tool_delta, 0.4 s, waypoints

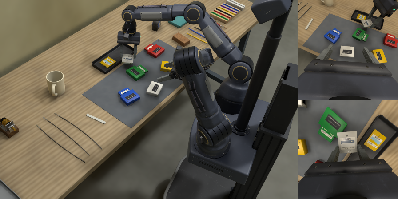R -26 1284 1519, -1 98 -21, -100 0 4, 56. L 144 1203 1315, -71 65 26, 34 0 94, 97. Base. Camera 1340, 5 73 69, 100 -6 0

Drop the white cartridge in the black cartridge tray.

R450520490490499543490 L500500500 B500500500
